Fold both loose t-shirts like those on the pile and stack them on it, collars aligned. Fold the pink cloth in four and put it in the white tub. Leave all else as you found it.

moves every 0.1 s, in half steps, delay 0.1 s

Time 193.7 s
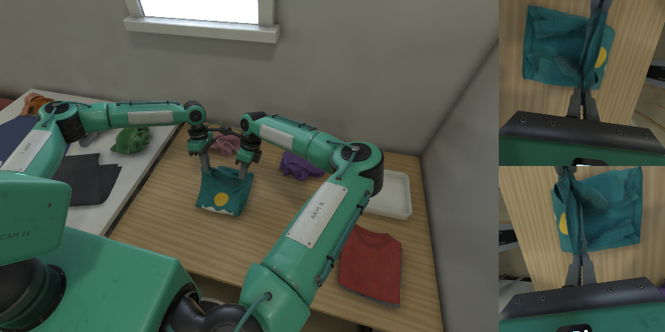C551 R483689393475593474527533591004e550610334 L450689404507593465473468409006e360616390

R510526539492500502500 L512524538492500502500
R511528534492500502500 L511528534492500502500e551522497
R510528531494500501500 L510530531494500501500
R507530527494500501500 L509528527494500501500
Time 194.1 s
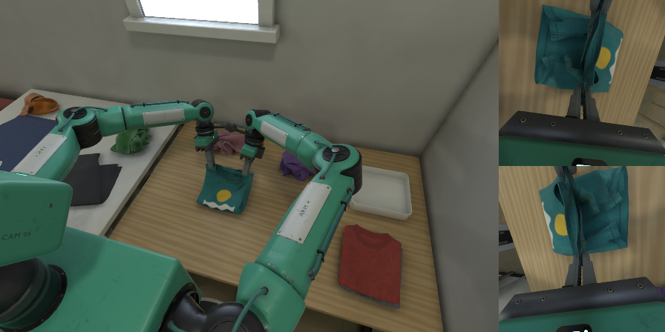C551 R486696402473591468526539588004e542617339 L452696413506591459474461412006e370622390

R506530523494500501500 L508528523494498501500
R505530521494500501500 L505530521495498503500
R504530517494500501500 L505530519495500503500
R504530516494500501500 L506530515494502501500
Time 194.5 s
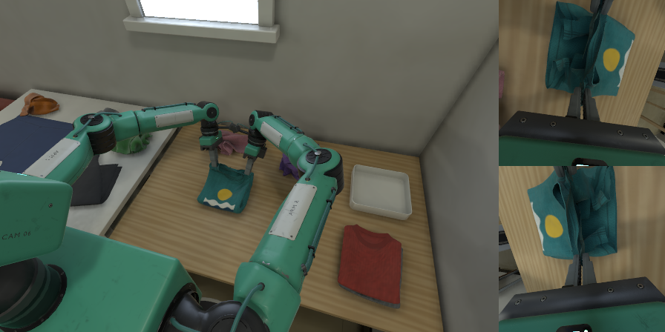C551 R487703407472589464525544586004e535623343 L454702418505589454475457413006e379627389

R503530512494500501500e451528517 L505530511496500501500
R502528510496500501500 L502528510498500500500
R501518504 L499516504
L500504500500500500500
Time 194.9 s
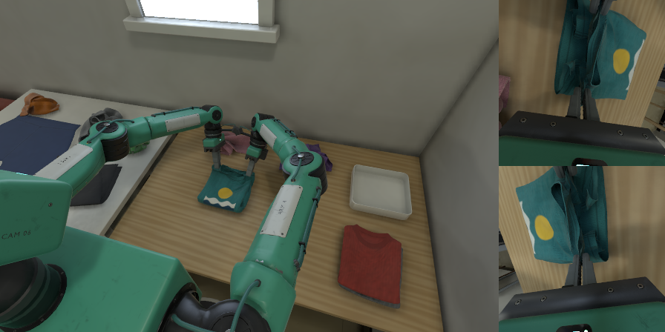C551 R488709410470587460525547585004e526629346 L455709421504587451475453415006e388632386

hold
hold
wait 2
L497496497
hold
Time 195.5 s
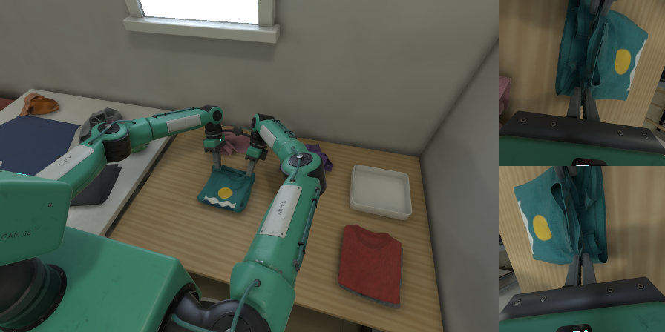C551 R488710410471587460525547585004e526630346 L455709421504587451475453415006e389633386

hold
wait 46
L498498499
R502500500 L498500500
R504500501 L496502501
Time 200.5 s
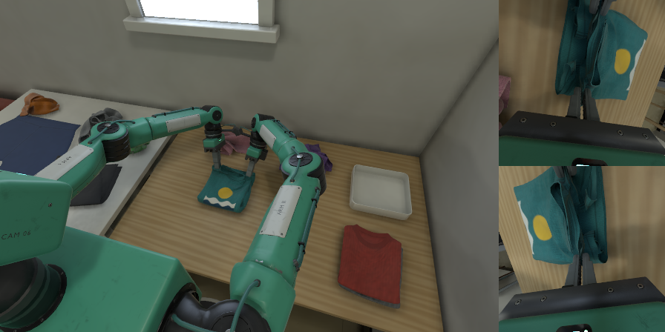C551 R488709410471587460525547585004e526630346 L455709421504587451475453415006e388633386

R504502501 L497502503
R504500501500500500510 L497500503500500500504
R502498500500500500505 L500498500
R502498500500500500512 L500496498500500500510
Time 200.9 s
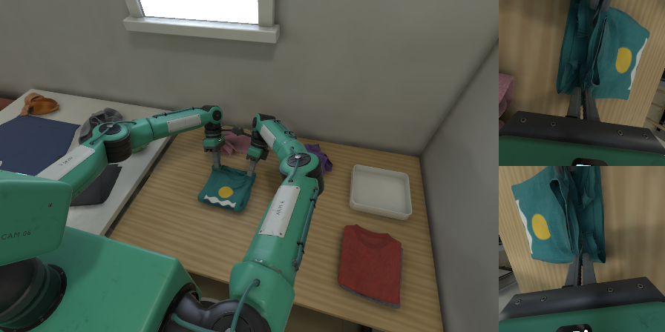C551 R489710411470587460525547585006e525630346 L454710422504587451475453415009e390634386

R500496498 L500496498
R500496498500500500510 L500496500500500500509
L500496500
R500496500 L500496500502500500500
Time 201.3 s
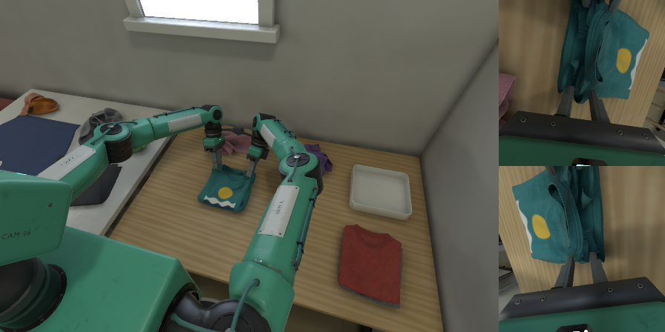C551 R489710411470587460525547585028e524630347 L454710423504587451475453415028e391634385

R501496506506500499500 L501496504506500499500
R503498512512500497500 L503496512510500498500
R505498519514500497500 L504498517512500497500
R506498525511500495500 L508498523512500497500
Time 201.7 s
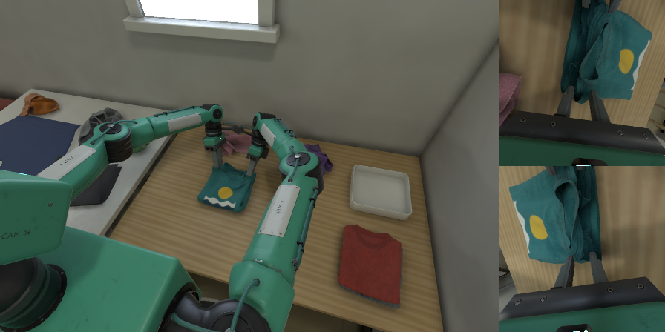C551 R490710413471589464525544586028e525630346 L455709425505589454475457414028e391633385

R505498530511500495500 L511498526514500497500
R505498528514500497500 L509498527514500497500
R503498520514500497500 L507498521513500495500
R499496513514500497504 L507496511511500495504
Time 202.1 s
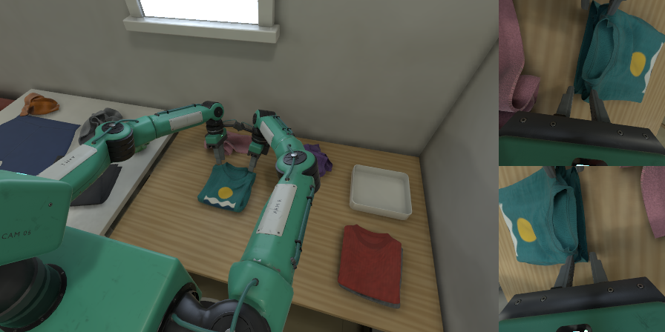C551 R491710420474592472526535590028e523629347 L457710431507592462474465410028e393632385

R498490507512500497500 L503492503510498498500e495488503
R498484500510500498508e512482499 L501484498510498498504
R497476495508500498500 L500476494508500498500
R495470495508500498504 L500472492508500498504
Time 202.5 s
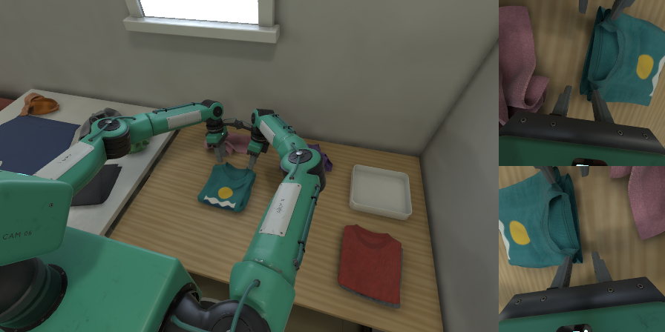C551 R491709422476595479527527593036e526626347 L459708433509595470473473407037e389629387

R495472495508500498500 L500474494508500498500
R495478495508500498503 L500480494508500498503
R496486491506500499500 L500486492508500498500
R495492487506500499500 L499492486506500499500
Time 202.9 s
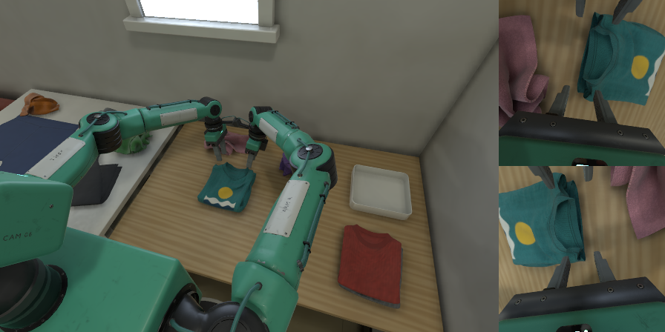C551 R490703421478596485527521594043e531621345 L459703432511596475473479406044e383625388

R494496483506500499500 L496496483506500499500
R493496481506500499505 L495496479506500499505
R492498477506500499500 L494498475506500499500
R492498475506500499500 L494498475505500497500
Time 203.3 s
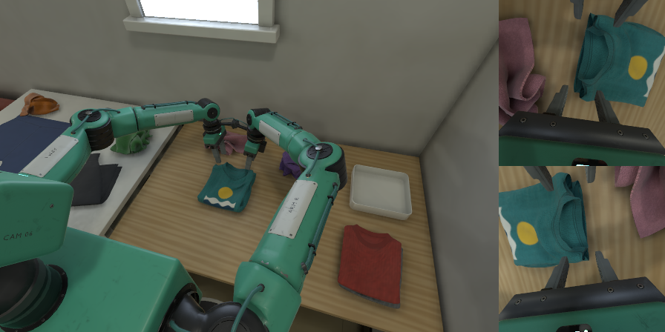C551 R489702419479597489527516595048e536619343 L459703429512597480473484405049e378623389

R494498483 L496498483e488494501
R498496492
L500498498
hold
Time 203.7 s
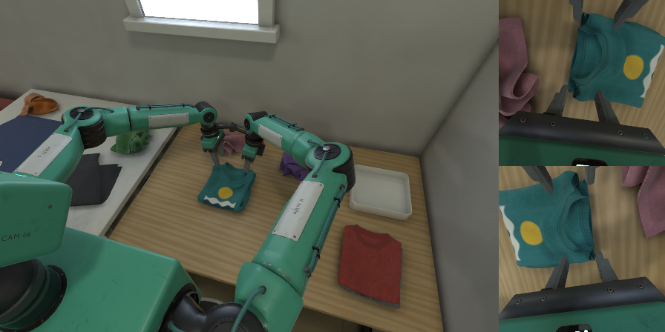C551 R488702415480598492528514595048e539617341 L458702425513598482472486405049e374621390

R500500498 L498500499
R501510496 L495510497
R502522493e494512501 L493520498
R504526493 L494524500
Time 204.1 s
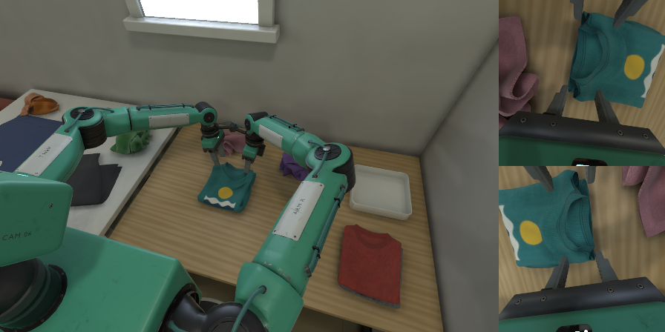C551 R488703415479598492527514595048e539618341 L458704425513597482472486405049e374622390

R503524495 L494522500
R503520495 L495520497
R501518496 L495520497
R501516498 L498518499
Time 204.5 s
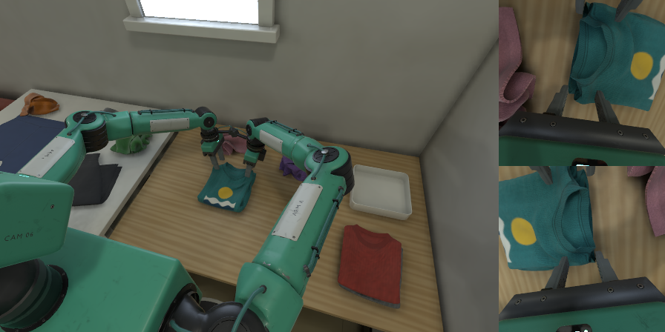C551 R489709414479597491527514595048e539621341 L457709425513597482472486405049e374625390

R500516498 L500516498
R500514498 L501514498
R500512498 L500512498
R500510498 L500510498
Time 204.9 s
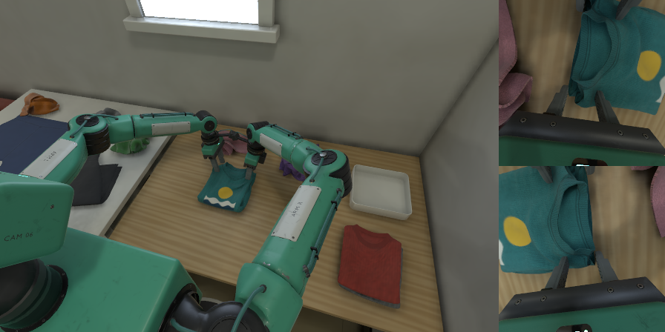C551 R489713414479597492527514595048e538623341 L456713425513597482472486405049e374628389

R499508496 L500510498
R500504498
R500500498
hold
